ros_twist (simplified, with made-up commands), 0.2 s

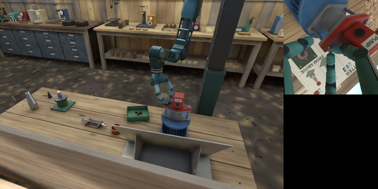R 113 409 209, -49 49 -72, -52 50 69, 31, tips 0 -46 153, 11 6 151, -11 7 153. Base. Camera 3 1066 692, 29 -78 -56, -94 -34 -1

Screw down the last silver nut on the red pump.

twist: {linear: {x: 0.001, y: -0.001, z: 0.023}, angular: {x: -0.02, y: 0.03, z: -0.03}}
gripper: {position: 0.030}
thumb: {thumb_x: 0.000, thumb_y: 0.000, thumb_z: 0.000}
index: {index_x: 0.028, index_y: 0.018, index_z: 0.019}
middle: {middle_x: -0.026, middle_y: 0.010, middle_z: 0.010}
cmd_vel: {linear: {x: 0.000, y: 0.000}, angular: {z: 0.00}}
